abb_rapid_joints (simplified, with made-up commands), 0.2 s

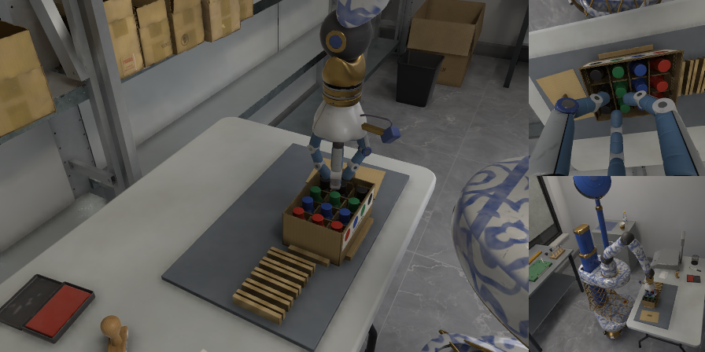R joints -1 38 4 121 -8 23 -51, 445 27 677, -1 -1 -100, 46 89 -1, 23, tips 0 -21 146, 17 10 145, -17 9 145. Torso joints 411. Base. Camera 90 579 1147, 56 -59 -59, -73 -68 -3
MoveAbsJ [-0.6,37.7,4.2,120.6,-7.8,22.5,-51.5], v10, fine, tool0;
g_MoveTo 23.2;
Set_thumb [0.0,-20.6,145.9];
Set_index [16.6,9.5,145.3];
Set_middle [-16.8,9.2,145.3];
Set_torso [410.9];
Set_base [0.0,0.0,0.0];

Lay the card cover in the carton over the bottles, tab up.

MoveAbsJ [5.6,38.1,7.1,118.4,-11.5,24.8,-61.2], v150, fine, tool0;
g_MoveTo 22.5;
Set_thumb [0.0,-19.4,145.3];
Set_index [14.5,8.5,144.7];
Set_middle [-14.7,8.1,144.8];
Set_base [-0.1,0.0,0.0];
